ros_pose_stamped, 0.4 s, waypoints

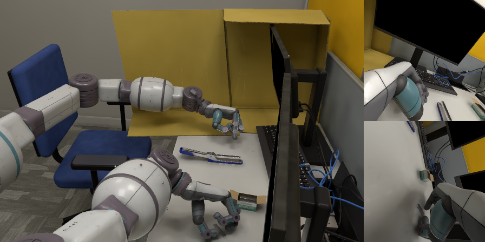R 844 213 8, 45 -46 -77, 79 60 10, 9, tips 24 37 133, 26 79 135, 9 54 93. L 832 664 55, 38 -77 -51, -92 -34 -18, 0, tips 29 -54 100, 26 -59 153, 8 -54 93. Camera 865 -420 671, -19 87 -46, 98 22 1
right_pose: {position: {x: 0.8437, y: 0.2130, z: 0.0085}, orientation: {x: 0.435, y: 0.833, z: -0.108, w: 0.324}}
right_gripper: {position: 0.0089}
right_thumb: {thumb_x: 0.0239, thumb_y: 0.0374, thumb_z: 0.1329}
right_index: {index_x: 0.0261, index_y: 0.0790, index_z: 0.1351}
right_middle: {middle_x: 0.0088, middle_y: 0.0543, middle_z: 0.0925}
left_pose: {position: {x: 0.8317, y: 0.6637, z: 0.0547}, orientation: {x: 0.687, y: -0.533, z: 0.445, w: 0.214}}
left_gripper: {position: 0.0000}
left_thumb: {thumb_x: 0.0294, thumb_y: -0.0536, thumb_z: 0.1001}
left_index: {index_x: 0.0261, index_y: -0.0591, index_z: 0.1534}
left_middle: {middle_x: 0.0082, middle_y: -0.0542, middle_z: 0.0932}

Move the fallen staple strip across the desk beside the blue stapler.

right_pose: {position: {x: 0.8470, y: 0.2091, z: 0.0028}, orientation: {x: 0.433, y: 0.833, z: -0.111, w: 0.326}}
right_gripper: {position: 0.0081}
right_thumb: {thumb_x: 0.0246, thumb_y: 0.0379, thumb_z: 0.1334}
right_index: {index_x: 0.0260, index_y: 0.0788, index_z: 0.1351}
right_middle: {middle_x: 0.0088, middle_y: 0.0544, middle_z: 0.0922}
left_pose: {position: {x: 0.8319, y: 0.6636, z: 0.0547}, orientation: {x: 0.687, y: -0.533, z: 0.445, w: 0.214}}
left_thumb: {thumb_x: 0.0296, thumb_y: -0.0547, thumb_z: 0.0999}
left_index: {index_x: 0.0260, index_y: -0.0597, index_z: 0.1533}
left_middle: {middle_x: 0.0089, middle_y: -0.0539, middle_z: 0.0931}
